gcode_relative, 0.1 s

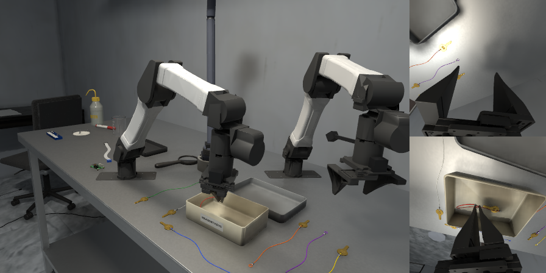R 338 -14 58, -4 -4 -100, 39 92 -5, 7. L 396 297 104, 1 2 -100, 6 100 2, 75. Camera 992 -133 407, -96 10 -27, 10 99 3

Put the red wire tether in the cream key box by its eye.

T1 G91 G1 X-0.4 Y-0.4 Z-10.8 A0.0 B0.0 C0.0 S0.0
